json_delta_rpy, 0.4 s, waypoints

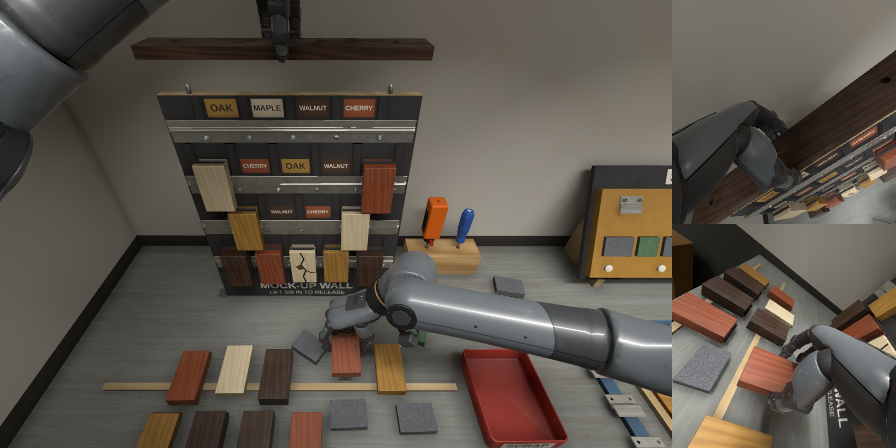R 471 -19 83, -3 1 -100, 15 99 0, 32, tips 16 13 123, 26 78 125, 6 44 64, -13 42 56. L 661 74 579, 0 0 -100, -100 0 0, 52, tips 17 -11 123, 27 -80 125, 6 -80 125, -16 -80 121. Base. Head 0 40. Camera 136 0 677, 77 0 -64, 0 -100 0

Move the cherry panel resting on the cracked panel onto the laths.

{"right": {"position": {"x": -8.3, "y": -3.1, "z": -48.9}, "rotation": {"roll": -0.1, "pitch": 6.9, "yaw": 0.0}, "grip": 0.18, "thumb": {"thumb_x": 3.4, "thumb_y": 21.0, "thumb_z": -3.0}, "index": {"index_x": -2.0, "index_y": -20.0, "index_z": -4.0}, "middle": {"middle_x": 0.0, "middle_y": 0.0, "middle_z": -0.1}, "ring": {"ring_x": 0.1, "ring_y": 0.0, "ring_z": -0.1}}, "left": {"position": {"x": -0.7, "y": -0.3, "z": 1.2}, "grip": 0.39, "thumb": {"thumb_x": 1.6, "thumb_y": -27.0, "thumb_z": -5.0}, "index": {"index_x": 1.0, "index_y": 15.1, "index_z": -2.0}, "middle": {"middle_x": -1.0, "middle_y": 9.2, "middle_z": -2.1}, "ring": {"ring_x": -3.0, "ring_y": 3.0, "ring_z": 0.0}}}
